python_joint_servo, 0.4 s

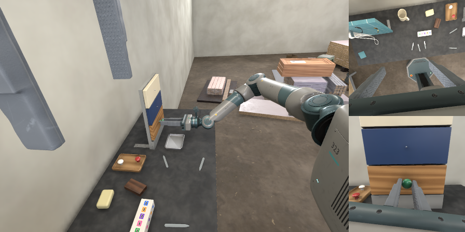R joints 64 77 -96 104 -54 -41 -33, 707 -534 109, 100 0 -1, 0 -99 -16, 29. L joints 154 11 -140 47 -27 115 -158, 561 200 625, 0 0 -100, 0 -100 0, 128. Torso joints 609. Base. Camera 449 355 691, 18 -84 -51, -98 -16 -8
right.servo_j([1.110, 1.352, -1.680, 1.808, -0.947, -0.721, -0.573])
right.gripper.move(0.029)
left.servo_j([2.684, 0.188, -2.435, 0.827, -0.476, 2.012, -2.751])
left.gripper.move(0.128)
torso.move(0.609)
base.move(0.000, 0.000, 0.000)

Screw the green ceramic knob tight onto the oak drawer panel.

right.servo_j([1.019, 1.353, -1.570, 1.806, -0.942, -0.701, 0.436])
right.gripper.move(0.023)
left.servo_j([2.684, 0.188, -2.435, 0.828, -0.476, 2.011, -2.750])
